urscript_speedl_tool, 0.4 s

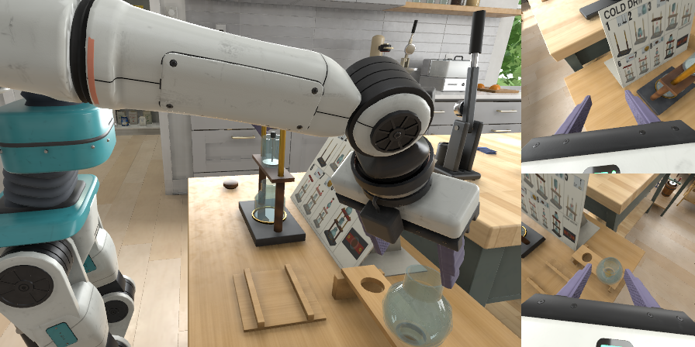R 205 245 356, 44 81 40, 66 1 -75, 78. L 23 236 1058, 60 79 -13, -21 0 -98, 80. Base. Camera 448, 1 35 94, 100 -3 0

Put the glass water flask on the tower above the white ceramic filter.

speedl(in_tool([-0.008, 0.012, 0.011, 0.01, 0.03, -0.03]), a=5) # right
rq_move(100) # right
speedl(in_tool([0.000, 0.000, 0.000, 0.00, 0.00, 0.00]), a=5) # left
rq_move(96) # left
set_base([0.000, 0.000, 0.000])
